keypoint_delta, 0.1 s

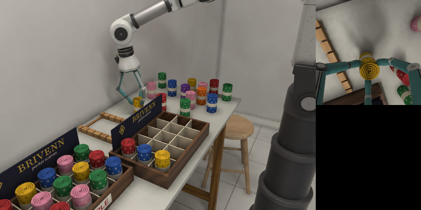R -95 458 931, 15 99 4, 97 -15 18, 38, tips 0 -24 198, 23 13 199, -23 12 199. Base. Camera 531, -1 46 89, 100 2 0

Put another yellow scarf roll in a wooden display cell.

R500460498514498502486503498t500511497i482491495m518490495 B500500500
